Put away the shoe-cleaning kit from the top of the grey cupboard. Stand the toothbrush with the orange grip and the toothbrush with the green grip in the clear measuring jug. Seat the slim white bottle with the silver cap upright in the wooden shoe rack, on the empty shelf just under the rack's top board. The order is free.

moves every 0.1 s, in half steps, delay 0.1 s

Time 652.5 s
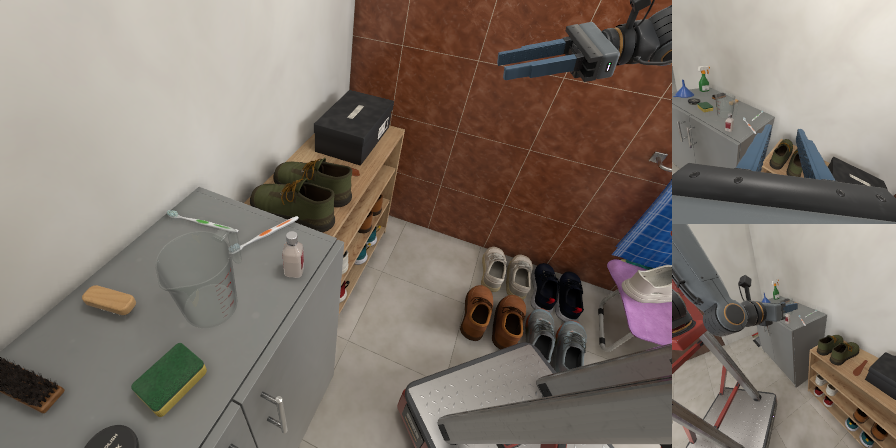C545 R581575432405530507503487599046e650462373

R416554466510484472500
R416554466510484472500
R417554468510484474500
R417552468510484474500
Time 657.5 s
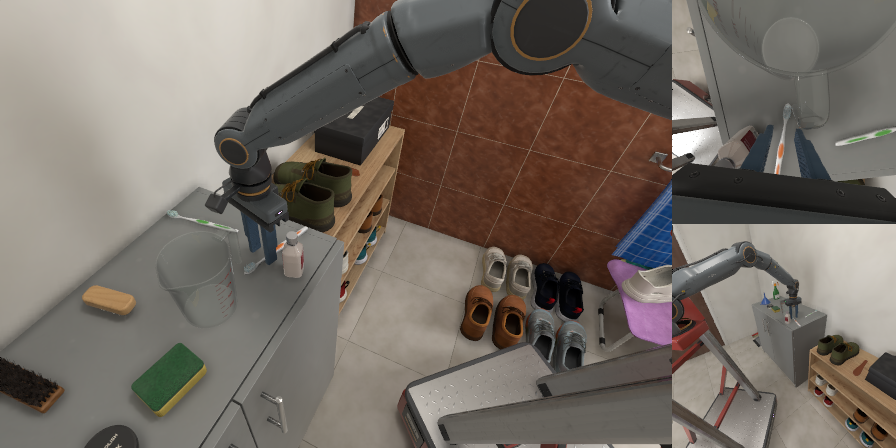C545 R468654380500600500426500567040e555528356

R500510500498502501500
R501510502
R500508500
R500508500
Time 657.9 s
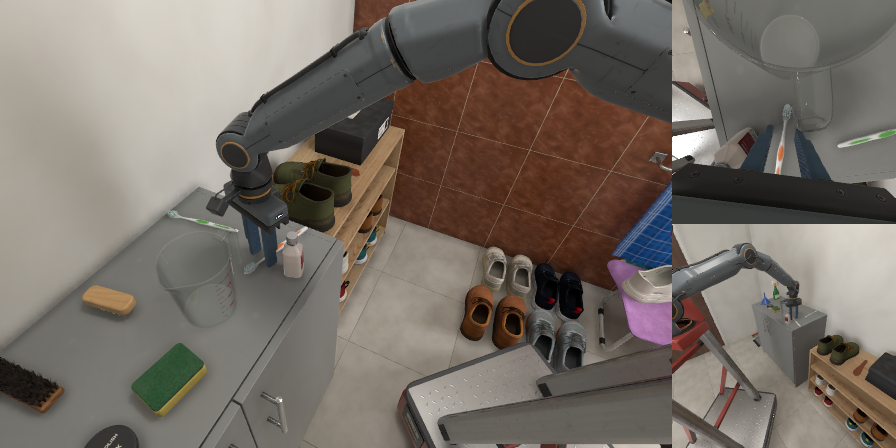C545 R468656380500600500426500567040e554530356

R500508500
hold
hold
hold
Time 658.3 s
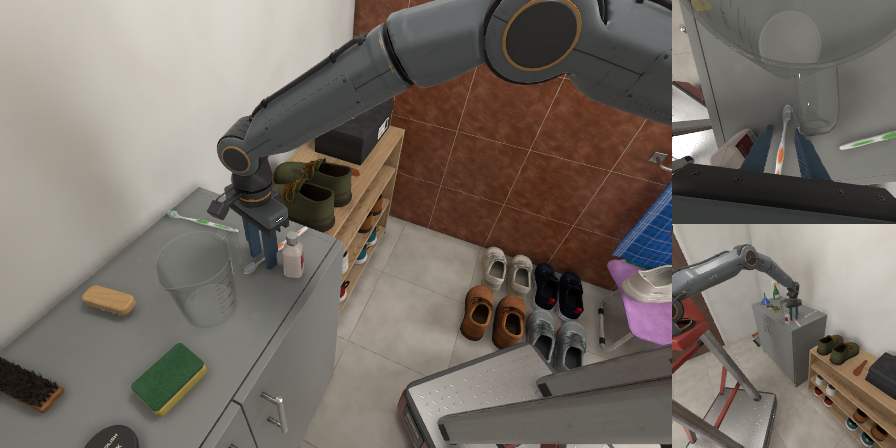C545 R468658381500600500426500567040e554530356

R500500500500500500460
hold
hold
hold
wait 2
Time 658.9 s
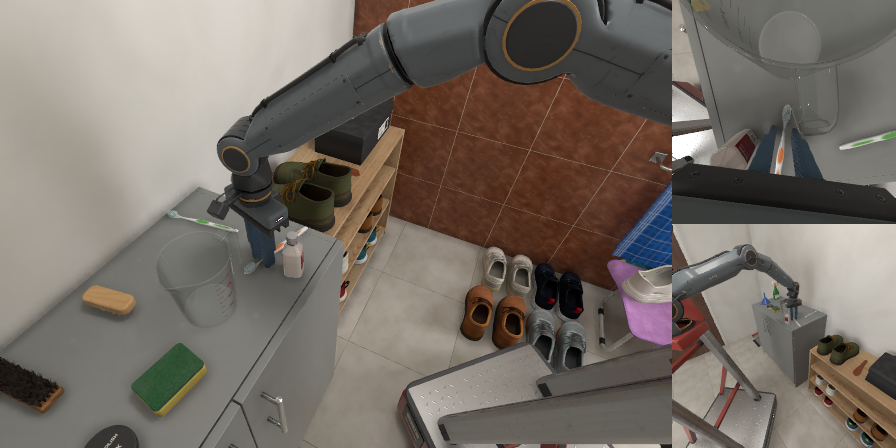C545 R468658380500600500426500567006e554530356

hold
hold
R505496511
R513490529
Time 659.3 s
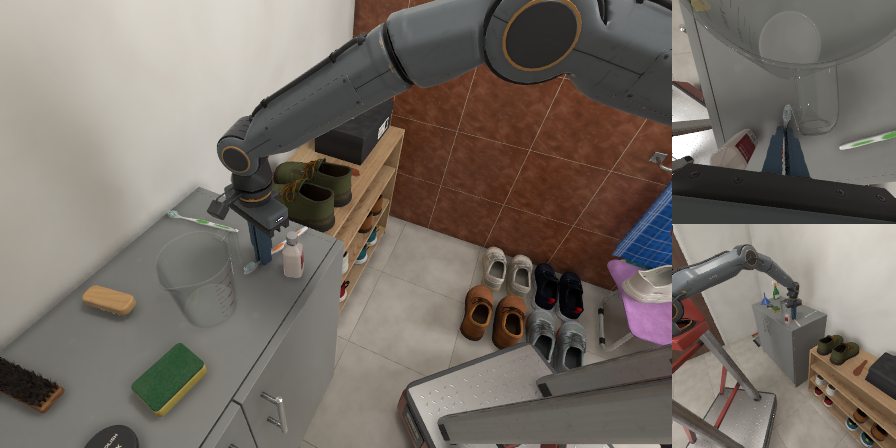C545 R468658381500600500426500567005e554530356

R517474545497500503500
R519454555492502508500
R514432548487504514500
R504410529481506521500
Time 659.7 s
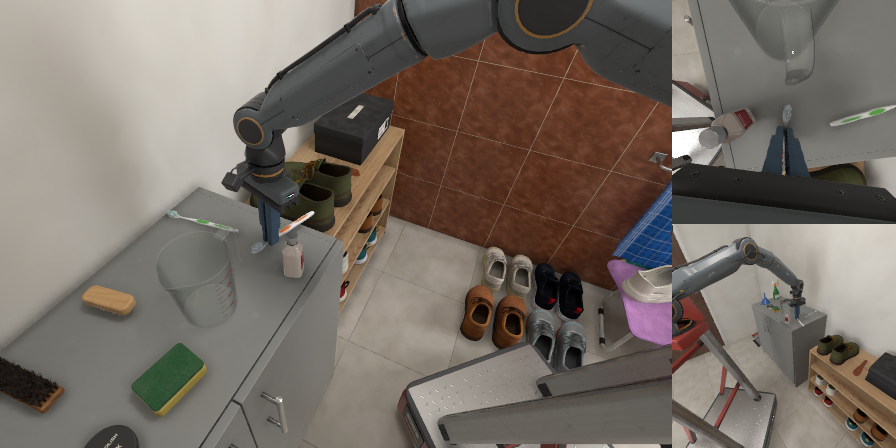C545 R472650391495600496427499568005e558524362

R493398505476508526500
R485394485475508528500
R478396470475506528500
R472398460475506528500
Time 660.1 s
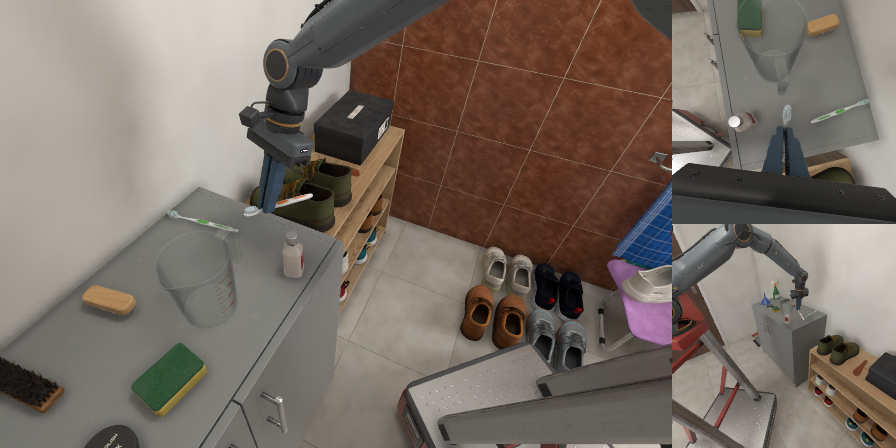C545 R469628390475595480431497572005e568507367

R464406452472506527500
R458412442472506527500
R452420434475506528500
R446430425476508530500
